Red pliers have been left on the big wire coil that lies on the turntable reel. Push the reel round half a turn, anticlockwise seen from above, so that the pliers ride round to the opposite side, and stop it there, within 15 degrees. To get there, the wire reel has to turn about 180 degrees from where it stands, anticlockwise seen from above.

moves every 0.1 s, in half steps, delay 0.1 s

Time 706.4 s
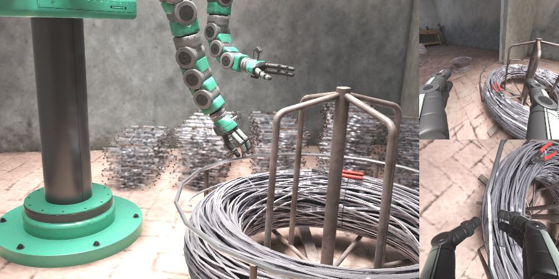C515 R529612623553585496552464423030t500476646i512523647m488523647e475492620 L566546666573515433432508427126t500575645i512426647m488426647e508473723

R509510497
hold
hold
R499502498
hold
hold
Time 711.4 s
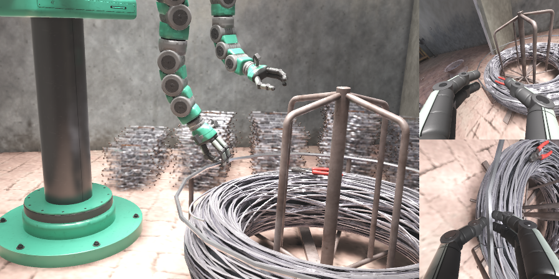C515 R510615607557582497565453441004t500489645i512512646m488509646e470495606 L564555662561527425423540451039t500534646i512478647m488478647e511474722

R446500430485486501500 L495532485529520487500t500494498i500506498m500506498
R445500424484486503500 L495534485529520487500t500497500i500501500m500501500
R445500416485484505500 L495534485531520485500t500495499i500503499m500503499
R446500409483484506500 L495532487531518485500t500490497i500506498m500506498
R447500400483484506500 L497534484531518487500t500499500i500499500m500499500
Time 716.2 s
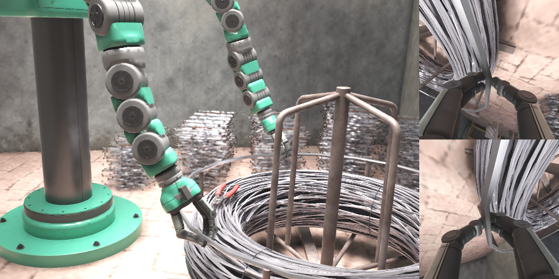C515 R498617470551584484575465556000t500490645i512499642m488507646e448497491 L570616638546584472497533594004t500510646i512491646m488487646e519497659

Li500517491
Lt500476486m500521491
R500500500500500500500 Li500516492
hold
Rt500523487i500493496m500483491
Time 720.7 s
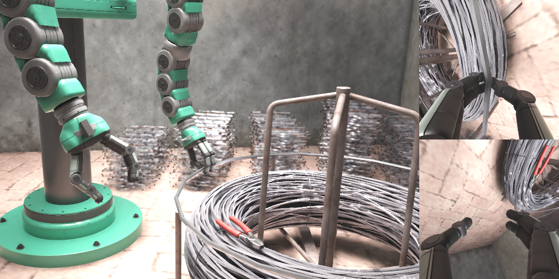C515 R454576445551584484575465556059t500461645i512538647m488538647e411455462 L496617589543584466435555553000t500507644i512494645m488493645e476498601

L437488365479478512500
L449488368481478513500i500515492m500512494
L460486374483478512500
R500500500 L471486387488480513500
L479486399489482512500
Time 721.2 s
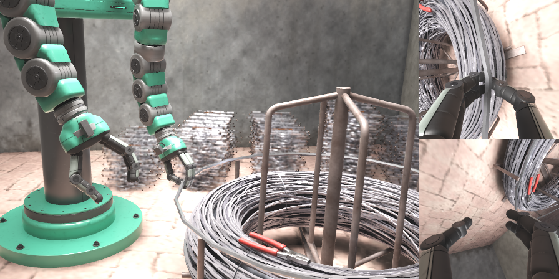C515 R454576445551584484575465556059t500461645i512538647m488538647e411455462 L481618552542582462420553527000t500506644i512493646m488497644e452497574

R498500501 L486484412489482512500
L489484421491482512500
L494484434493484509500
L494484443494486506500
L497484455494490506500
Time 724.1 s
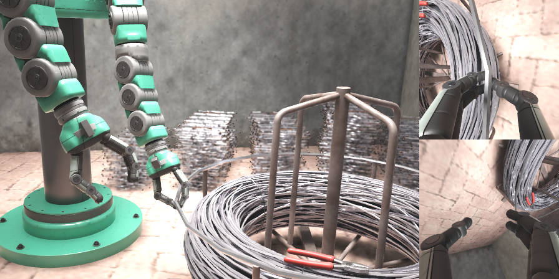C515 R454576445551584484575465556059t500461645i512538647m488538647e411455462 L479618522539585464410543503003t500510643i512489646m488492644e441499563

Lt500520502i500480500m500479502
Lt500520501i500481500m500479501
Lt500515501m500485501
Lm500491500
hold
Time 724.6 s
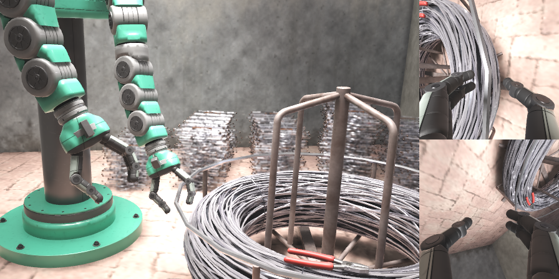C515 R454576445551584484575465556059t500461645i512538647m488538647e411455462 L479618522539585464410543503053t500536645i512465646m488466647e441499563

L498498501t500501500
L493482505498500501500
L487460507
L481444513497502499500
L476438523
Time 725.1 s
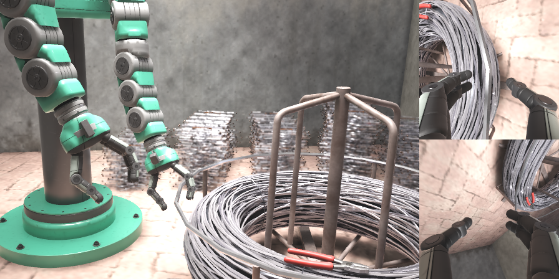C515 R454576445551584484575465556059t500461645i512538647m488538647e411455462 L477613523539584463410543502060t500539645i512463646m488462646e443491562

L473426531500500500500
L465416538
L463410541
L465408540
L471418538
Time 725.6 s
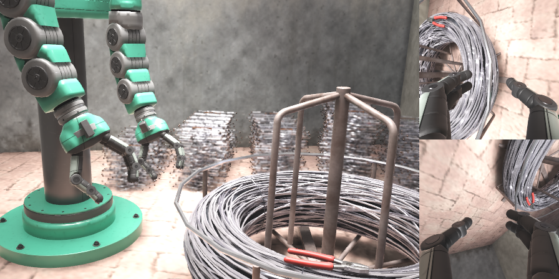C515 R454576445551584484575465556059t500461645i512538647m488538647e411455462 L468592532539584462410543503060t500539645i512463646m488462646e437468561

L477430531
L483448523
L486464514
L490482508
L496492501
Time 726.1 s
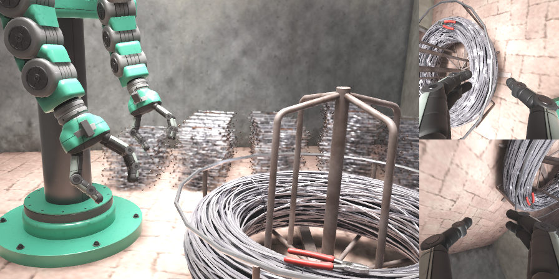C515 R454576445551584484575465556059t500461645i512538647m488538647e411455462 L464578539539584462410543503060t500539645i512463646m488462646e431456562

hold
hold
hold
hold
hold
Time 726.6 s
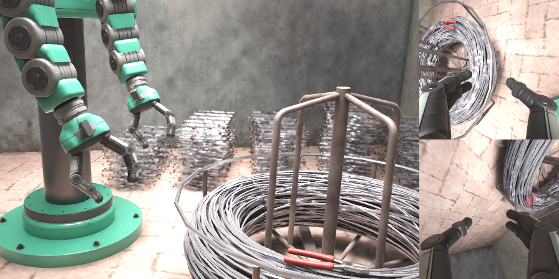C515 R454576445551584484575465556059t500461645i512538647m488538647e411455462 L463577539539584463410543503060t500539645i512463646m488462646e430455562

hold
hold
hold
hold
hold
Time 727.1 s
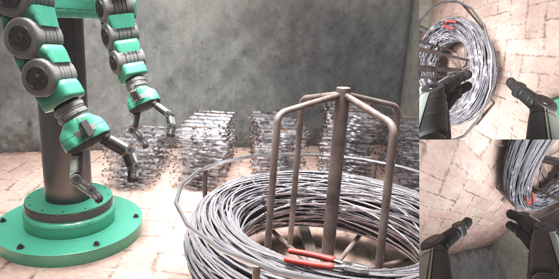C515 R454576445551584484575465556059t500461645i512538647m488538647e411455462 L463577539539584463410543503060t500539645i512463646m488462646e430455562

done
